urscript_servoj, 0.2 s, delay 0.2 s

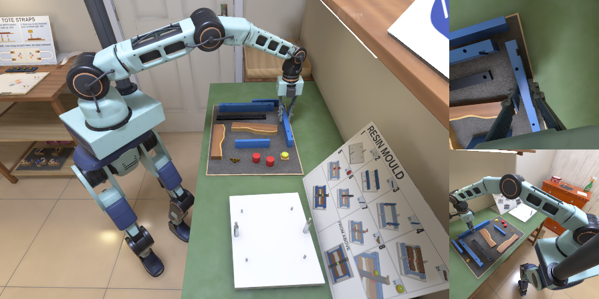R joints -55 71 12 48 -14 61 116, 371 586 47, 1 1 -100, 77 64 1, 20. Torso joints 406. Base. Camera 765 -234 709, -49 52 -70, 76 65 -4
servoj([-0.9593, 1.2468, 0.2168, 0.8337, -0.2389, 1.0708, 2.0224])
rq_move(218)
set_torso([0.406])
set_base([0.000, 0.000, 0.0000])

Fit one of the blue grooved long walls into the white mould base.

servoj([-0.9134, 1.0824, 0.2573, 0.9386, -0.2555, 1.1347, 2.0224])
rq_move(236)
